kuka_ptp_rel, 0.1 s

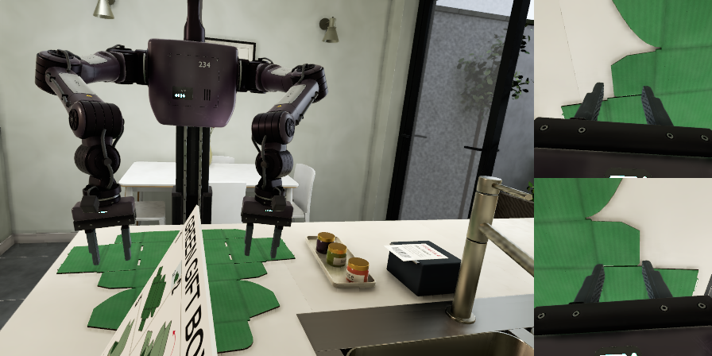R joints 82 22 -104 57 -69 7 122, 594 -158 45, -1 9 -100, 9 -99 -9, 50. L joints 87 22 -114 61 -63 13 127, 592 163 46, 0 -9 -100, -9 -99 9, 50. Torso joints 885. Base. Camera 1302 9 388, -95 21 -22, 20 98 7

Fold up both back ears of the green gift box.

R: PTP_REL {A1 -0.62, A2 -1.39, A3 -0.92, A4 -2.97, A5 0.69, A6 1.09, A7 -2.75}
L: PTP_REL {A1 -1.20, A2 0.12, A3 0.48, A4 0.23, A5 0.57, A6 -1.06, A7 1.56}
